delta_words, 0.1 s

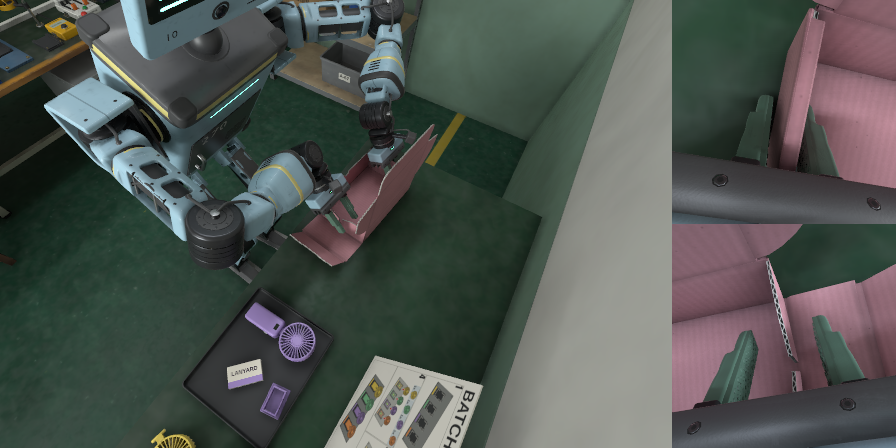R 46 759 456, 53 75 -40, -61 0 -79, 47. L 198 795 641, 37 87 -31, -62 -1 -78, 20. Base. Camera 1596, 2 86 51, 100 -2 0

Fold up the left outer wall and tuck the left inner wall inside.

R left 27 up 31 near 6 tipaway 3 tipleft 3 open 5 L right 1 down 7 tipnear 1 tipright 2 B500500500
